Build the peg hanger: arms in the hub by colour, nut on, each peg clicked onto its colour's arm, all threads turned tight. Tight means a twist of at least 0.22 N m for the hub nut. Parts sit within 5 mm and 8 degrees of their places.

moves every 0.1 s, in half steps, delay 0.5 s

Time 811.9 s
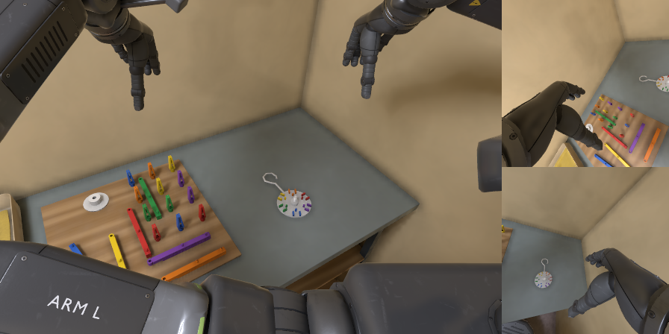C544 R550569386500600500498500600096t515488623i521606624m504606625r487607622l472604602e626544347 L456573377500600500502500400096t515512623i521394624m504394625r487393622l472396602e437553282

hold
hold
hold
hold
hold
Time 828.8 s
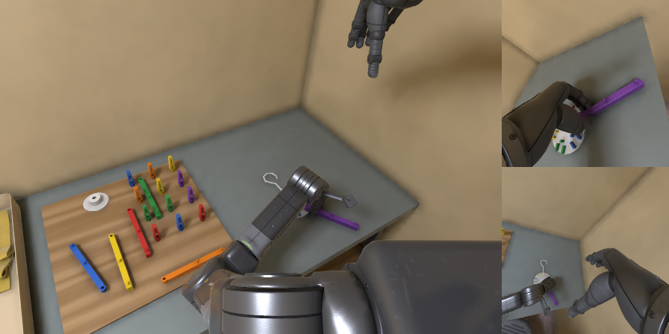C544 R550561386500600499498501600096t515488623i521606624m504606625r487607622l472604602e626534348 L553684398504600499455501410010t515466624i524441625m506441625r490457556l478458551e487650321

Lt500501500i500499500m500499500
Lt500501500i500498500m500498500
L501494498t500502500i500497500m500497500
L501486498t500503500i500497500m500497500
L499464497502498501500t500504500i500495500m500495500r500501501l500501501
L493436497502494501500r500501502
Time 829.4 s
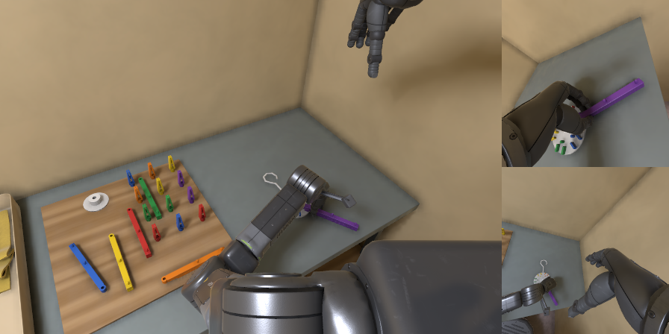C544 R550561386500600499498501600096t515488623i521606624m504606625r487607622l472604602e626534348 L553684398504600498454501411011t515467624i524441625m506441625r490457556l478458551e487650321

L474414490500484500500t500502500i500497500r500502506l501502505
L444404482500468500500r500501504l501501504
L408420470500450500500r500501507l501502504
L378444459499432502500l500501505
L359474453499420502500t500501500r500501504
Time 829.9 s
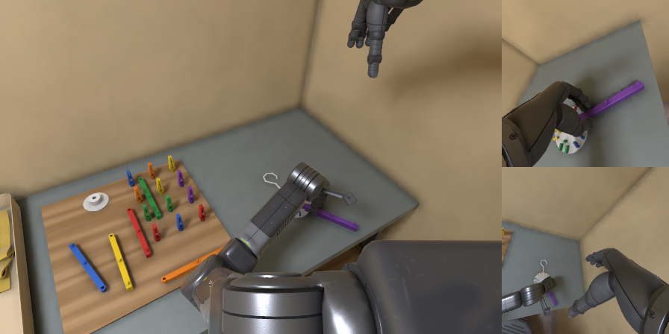C544 R550561387500600499498501600096t515488623i521606624m504606625r487607622l472604602e626534348 L553680398504600499454501411020t515471624i524436625m506436625r490458556l478459551e487650322

L349488450499412502500r500500502
L347498449499410502500
L344500450496410503500
L344500450496410503500e466502451
L343500452496410503500e469498459
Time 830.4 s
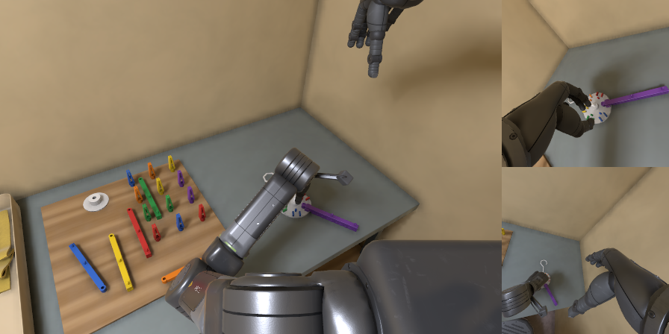C544 R550561386500600499498501600096t515488623i521606624m504606625r487607622l472604602e626534348 L533662392504600501490501401023t515472624i524434625m506434625r490459565l479461558e480649319

L361500456498420504500e474498466
L389500463498436504500
L416498471499450502500e501504485
L428498479499456502500e558532490
L423498476497454501500e601548497
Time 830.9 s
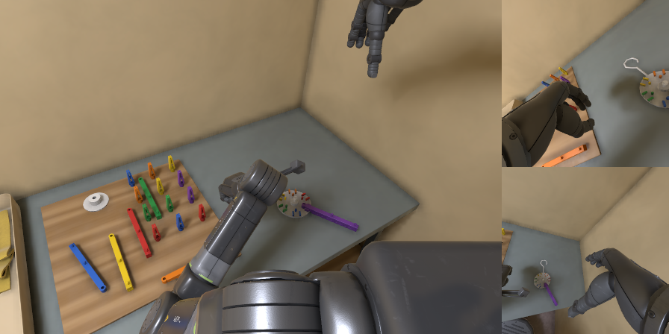C544 R550561386500600499498501600096t515488623i521606624m504606625r487607622l472604602e626535348 L497661381503600503559500419024t515473624i524434625m506434625r490460566l478461560e471652304

L395500465497438501500e617546514
L362502454497422501500e589522531
L347502449497412501500e555502548
L344502450497412501500e516484559
L358504455497418501500e495476562
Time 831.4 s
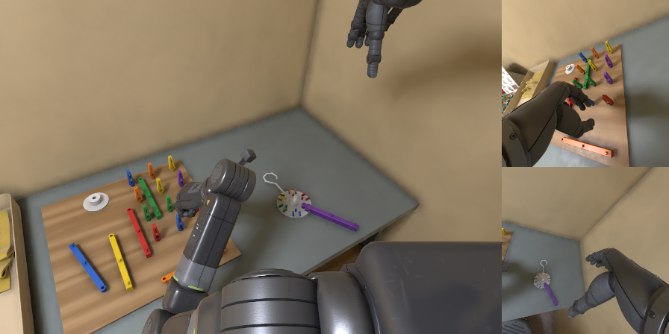C544 R550561386501600499498501600096t515488623i521606624m504606625r487607622l472604602e626535348 L472661374501600503590501456024t515473624i524434625m506434625r490460566l478461560e470653298

L373512460497428501500e496472564
L406528469496446503500e504478548
L441544481496464503500
L472548489498480504500
L489542495
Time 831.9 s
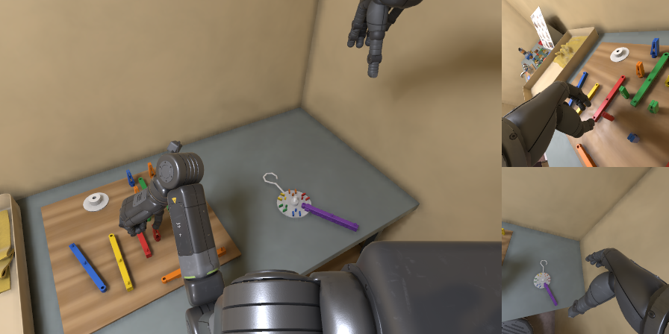C544 R550561386500600499498501600096t515488623i521606624m504606625r487607622l472604602e626535348 L439662364501600501598499519024t515473624i524434625m506434625r490460566l478461560e488658306

L499524497
L501510498
hold
hold
hold
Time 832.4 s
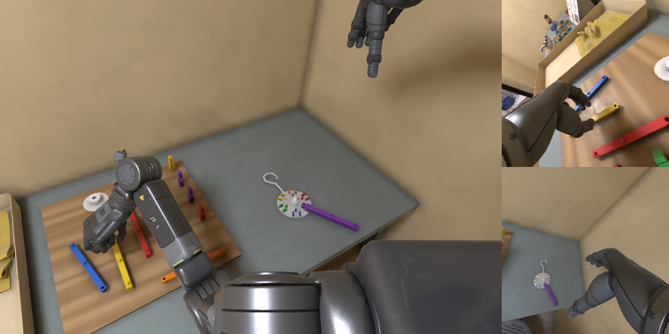C544 R550561387500600499498501600096t515488623i521606624m504606625r487607622l472604602e626534348 L421670358500600500585500552024t515473624i524434625m506434625r490460566l478461560e488654315

hold
L503496499
hold
L504496500
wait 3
L502500496
L504508495
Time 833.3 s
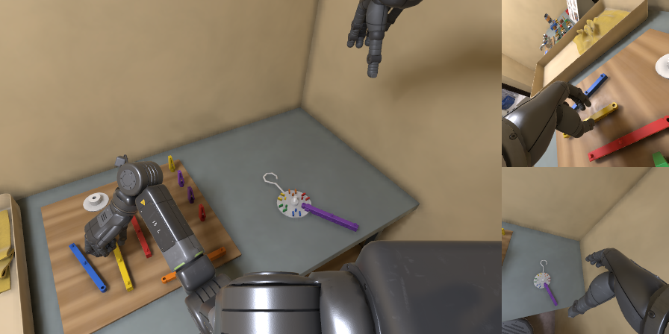C544 R550561386500600499498501600096t515488623i521606624m504606625r487607622l472604602e626534348 L421673358500600500585500552024t515473624i524434625m506434625r490460566l478461560e489654314

L504522495
L504534497t500498500i500502500m500503500
L502536496t500496500i500505500m500505500
L502530496
L503518499t500496500i500505500m500505500
L503506499t500497500i500504500m500504500
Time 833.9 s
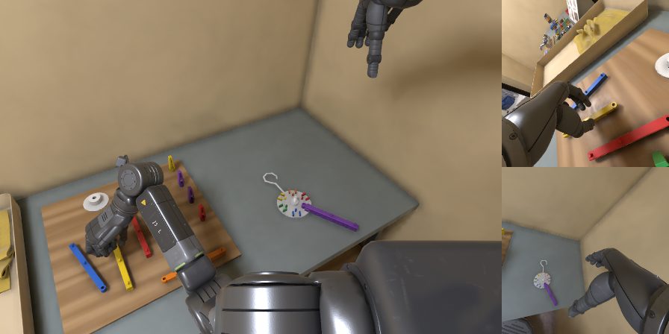C544 R550561386500600499498501600096t515488623i521606624m504606625r487607622l472604602e626534348 L421673358500600500585500552024t515473624i524434625m506434625r490460566l478461560e489655314

L503500499t500497500
Lt500496500i500502500m500501500
Lt500497499i500502499m500502499
Lt501493498i499504499m500504498r500500498l501499498
Lt501490497i499505498m500506498r500500497
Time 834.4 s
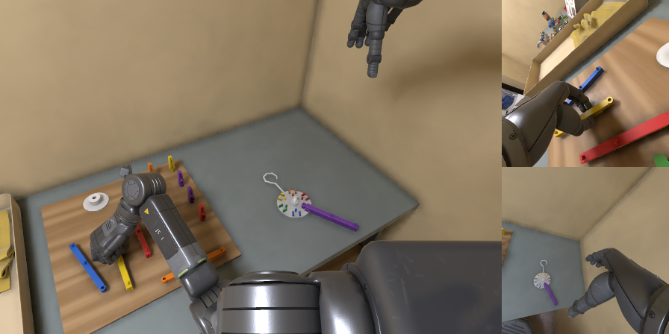C544 R550561386500600499498501600096t515488623i521606624m504606625r487607622l472604602e626534348 L422681358500600500585500552015t515469624i524439625m506439625r490460566l478461560e491656312

L501494498l501499497
L501486498t501489497i499506498m499506498r500500497
L504464500500502500500r500500497l500500498
L510434502500506500500l500500498
L523414511500516500500r500500497l500500498
L544408523500532500500
L570424540498552499500r500499497l500499498e504502500
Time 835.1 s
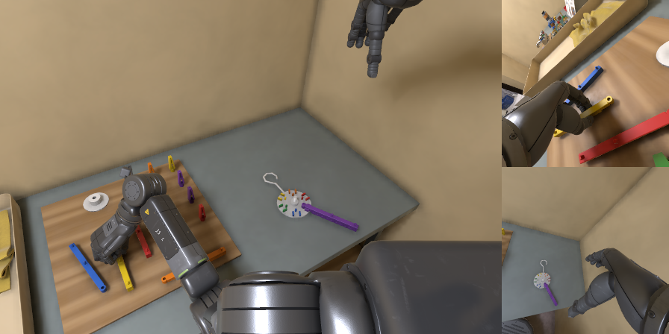C544 R550561386500600499498501600096t515488623i521606624m504606625r487607622l472604602e626535348 L422681358500600500585500552010t515467624i524442625m507442625r490459563l479460557e491656312

L592452553498570499500e515510487
L608476562496582498500e524516478
L615490566496586498500r499499498l500499498
L617496567498588499500
L617500567498588499500
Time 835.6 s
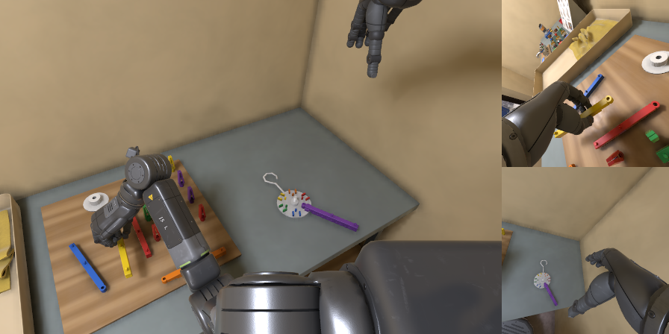C544 R550561386501600499498501600096t515488623i521606624m504606625r487607622l472604602e626534348 L427665361500600500592500539010t515467624i523442625m506442625r490460559l479460554e491655315

L616498568498588499500
L618496569499588502500e476500491
L618496569499590502500e442492492
L615500566499588502500e443488504
L617500567498590499500
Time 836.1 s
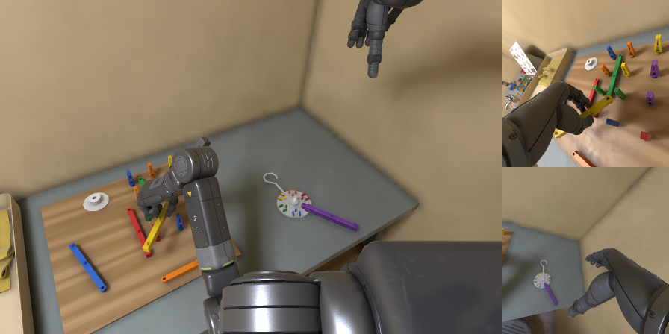C544 R550561386500600499498501600096t515488623i521606624m504606625r487607622l472604602e626535348 L453661377499600497596500472010t515467624i523442625m506442625r490458556l478458551e496658311

L617500567500588500500
L618496569500590500500
L616496568502588501500
L611502564502584501500
L604512561502580501500
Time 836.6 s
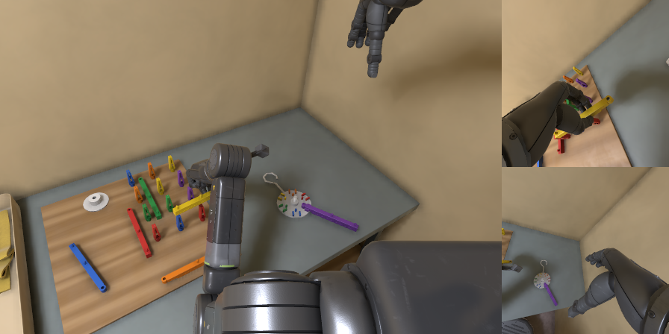C544 R550561386501600499498501600096t515488623i521606624m504606625r487607622l472604602e626534348 L481661393495600497552500415010t515467624i523442625m506442625r490458556l478458551e490657309

L589528551502566501500
L564548537502548501500e495482524
L539560521501530498500e484490506
L514560509e485498495
L503544504
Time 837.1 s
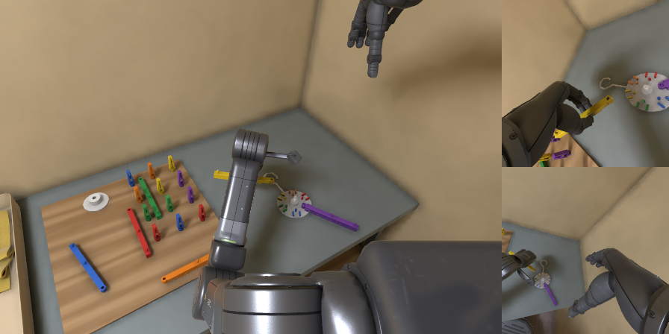C544 R550561387500600499498501600096t515488623i521606624m504606625r487607622l472604602e626535348 L508662409492600501482499402010t515467624i523442625m506442625r490458556l478458551e490652319

L500526500
hold
L501500498
hold
hold
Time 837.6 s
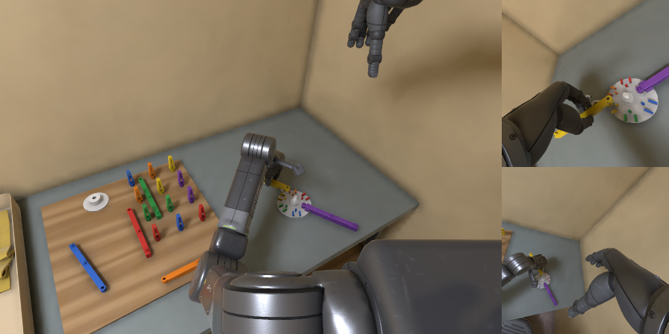C544 R550561386500600499498501600096t515488623i521606624m504606625r487607622l472604602e626534348 L520674416492600503453499412010t515467624i523442625m506442625r490458556l478458551e489649324

Lt500489497i499505499r500499499
hold
hold
hold
hold
hold
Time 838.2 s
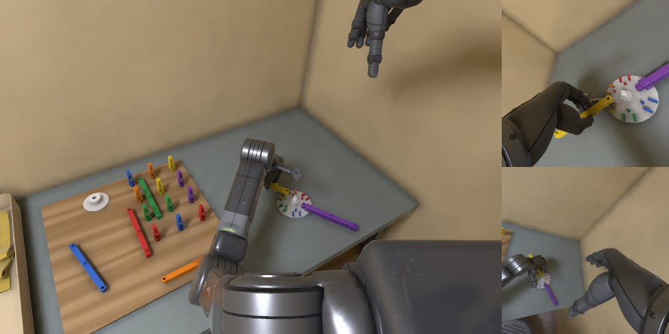C544 R550561387500600499498501600096t515488623i521606624m504606625r487607622l472604602e626534348 L520676416492600503453499412010t515467624i523442625m506442625r490458556l478458551e489649323

L499500497502502501500
L500504496504502502500
L500512496504502500500
L501518494
L500518496
L502514496
L500506496
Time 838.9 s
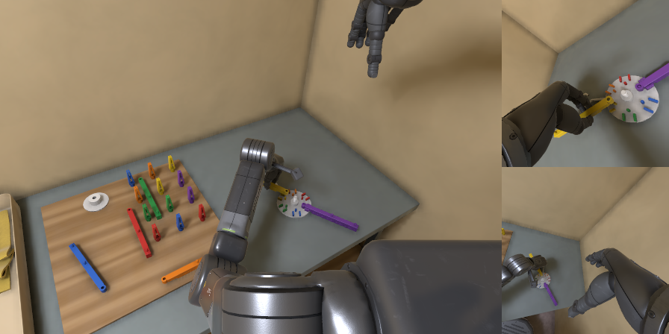C544 R550561386500600499498501600096t515488623i521606624m504606625r487607622l472604602e626534348 L519676416492600504453500412010t515467624i523442626m506442625r490457556l478458551e489649323

L499502493
hold
L501500498
L505500504
L507500508
